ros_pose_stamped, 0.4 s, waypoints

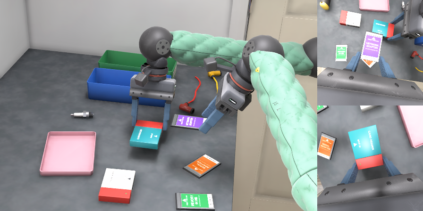R 781 49 854, -3 26 -97, 99 11 0, 70. L 625 122 939, 50 4 -87, 9 -100 1, 53. Camera 492 1126 1570, 21 -83 -51, -96 -26 4
right_pose: {position: {x: 0.7805, y: 0.0487, z: 0.8540}, orientation: {x: -0.661, y: -0.739, z: -0.089, w: 0.097}}
right_gripper: {position: 0.0696}
left_pose: {position: {x: 0.6248, y: 0.1219, z: 0.9392}, orientation: {x: -0.965, y: -0.043, z: -0.260, w: 0.008}}
left_gripper: {position: 0.0528}

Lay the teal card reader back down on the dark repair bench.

right_pose: {position: {x: 0.7840, y: 0.0769, z: 0.8263}, orientation: {x: -0.572, y: -0.810, z: -0.076, w: 0.109}}
right_gripper: {position: 0.0596}
left_pose: {position: {x: 0.6251, y: 0.1219, z: 0.9390}, orientation: {x: -0.965, y: -0.043, z: -0.260, w: 0.008}}
left_gripper: {position: 0.0429}
